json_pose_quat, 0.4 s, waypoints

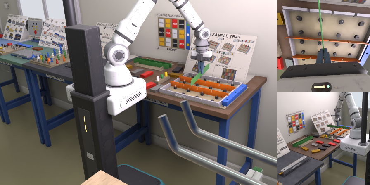R 465 -281 105, -1 0 -100, 13 -99 -1, 2. Base. Camera -988 -978 673, 71 58 -40, 61 -79 -6
{"arm": {"position": [0.465, -0.281, 0.105], "rotation": [0.003, -0.998, -0.067, 0.004], "gripper": 0.002}, "base": [0.000, 0.000, 0.000]}

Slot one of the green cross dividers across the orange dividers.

{"arm": {"position": [0.434, -0.387, 0.089], "rotation": [0.000, -1.000, 0.015, 0.005], "gripper": 0.000}}
